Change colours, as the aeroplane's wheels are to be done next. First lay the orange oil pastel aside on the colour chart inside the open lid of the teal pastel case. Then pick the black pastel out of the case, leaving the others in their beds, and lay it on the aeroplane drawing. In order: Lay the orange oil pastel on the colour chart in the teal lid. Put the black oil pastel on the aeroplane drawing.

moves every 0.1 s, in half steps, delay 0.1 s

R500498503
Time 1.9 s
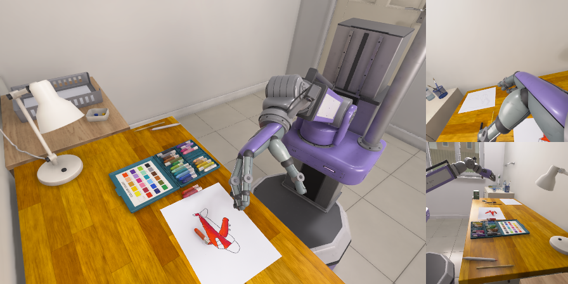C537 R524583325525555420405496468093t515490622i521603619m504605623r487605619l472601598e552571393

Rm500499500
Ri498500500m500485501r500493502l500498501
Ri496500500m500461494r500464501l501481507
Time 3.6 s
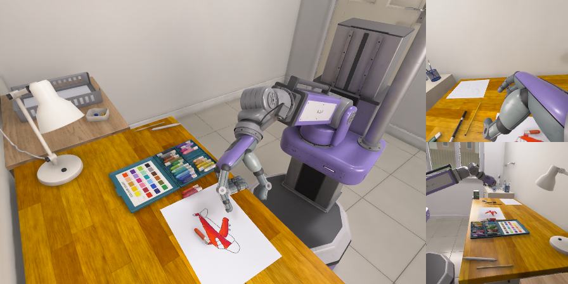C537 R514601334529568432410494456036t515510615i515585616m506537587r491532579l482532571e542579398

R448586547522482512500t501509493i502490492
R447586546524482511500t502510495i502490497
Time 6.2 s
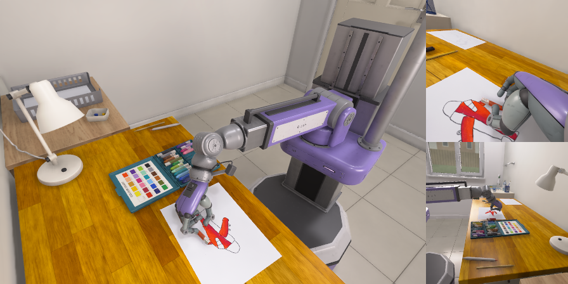C537 R493650349528591471428500431006t517530604i518565605m506536587r491532578l482532570e517607399

R503522494
R501516499
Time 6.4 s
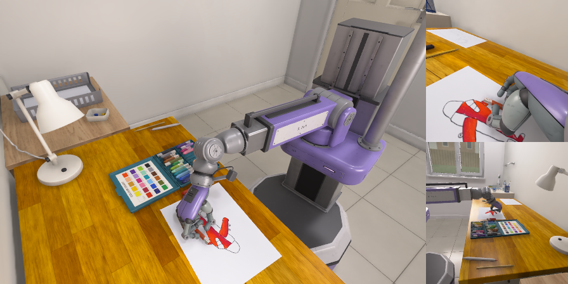C537 R493652347528591471428500431006t517530604i518565605m506536587r491532578l482532570e518609398

R501512501
hold
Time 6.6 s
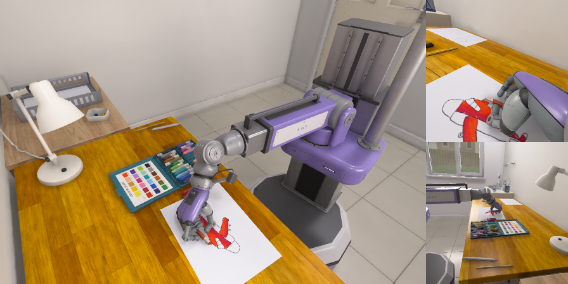C537 R493654347528591471428500431006t517530604i518565605m506536587r491532578l482532570e518611397

hold
hold
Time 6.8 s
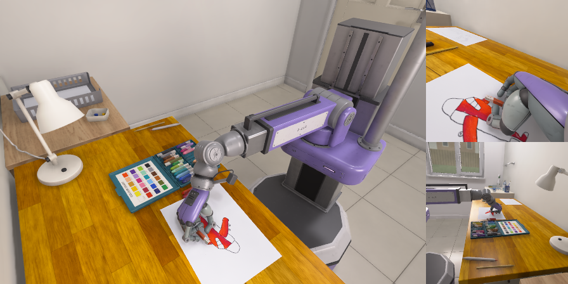C537 R493655347528591471428500431006t517530604i518565605m506536587r491532578l482532570e518611397

R499500501t500504500i500497500
R500502500t500505499i500495499
Ri501495499
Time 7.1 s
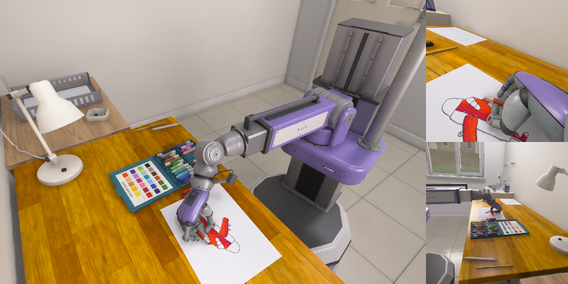C537 R493655347528591471428500431003t517532604i518564605m506536586r491532578l482532570e518611397

R501500501t500503500i501495499
R500500503i501495499
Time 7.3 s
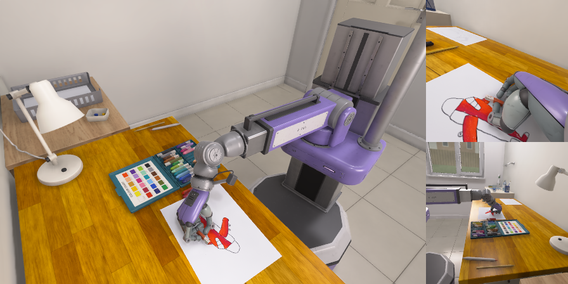C537 R493655347528591471428500431000t517535604i519561604m506536586r491532578l482532570e518612397

R499502501i500496499
Rt500502500i500496499
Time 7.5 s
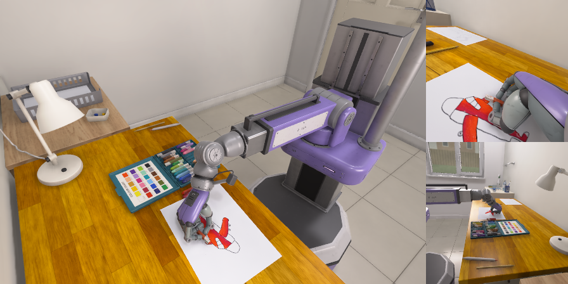C537 R493655347528591471428500431000t517536604i519558604m506536586r491532578l482532570e518612397

Rt500500498i500499499l501500500
Rt501503497i501497498m500499497r500499497l501499498
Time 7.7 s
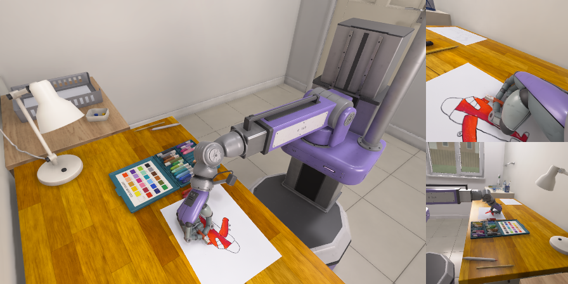C537 R493656347528591471428500431000t517536604i519557603m506536586r491532578l482532570e518612397

Rt501505496i501495497m500498496r500499496l501499496
Rm500498496r500499496l502499496
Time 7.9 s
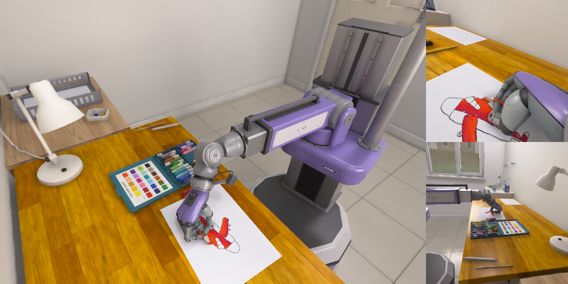C537 R493656347528591471428500431000t518536603i519557603m506535585r491531577l482532569e518612397

R501496501t500506497i501494497m500498496r500499496l502500496
R501492501t500504498i501495498m500498496r500499496l502500496
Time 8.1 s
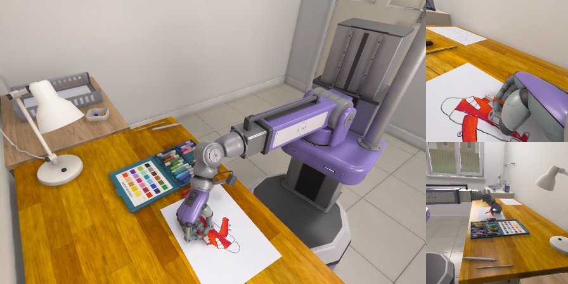C537 R493656347528591471428500431000t518537604i519557603m507534583r491531575l483531566e518612397

R501486501t499502499i500497499m500499496r500499496l501499496
R501478501m500499496r500499496l500500497
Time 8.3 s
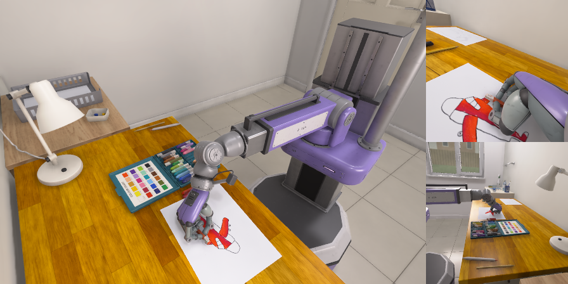C537 R493655347528591471428500431000t518537604i519556603m507533580r492530573l484531564e518612397

R498472504499506501500t500502498m500500497r500499496
R494468508500512500500
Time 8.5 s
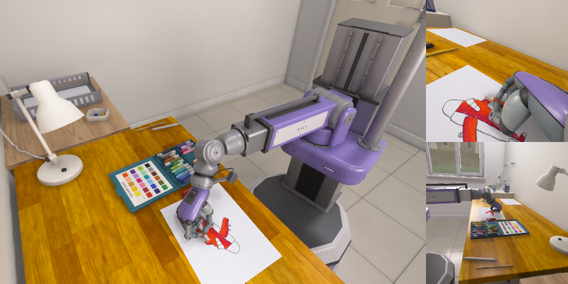C537 R493653347528591471427500431000t517537605i519556603m507533578r492529571l483531561e518610397

R485464519500520500500
R472462534500528500500
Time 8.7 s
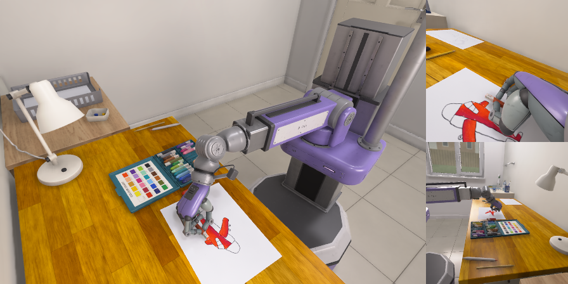C537 R493650348527591470425500434000t518537604i519556604m507533577r492529570l483531561e519608398

R461468546500536500500
R452476555500538500500i501497498r500501498l501500501
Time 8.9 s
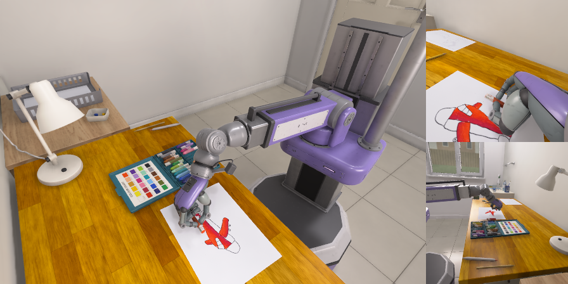C537 R489646352523591467418500443000t518537604i519556604m507533577r492529569l483531561e520605400

R448484559500540500500t500503497i501496498m500500499
R448492559500540500500t500504497m500500497r500500497l501500500
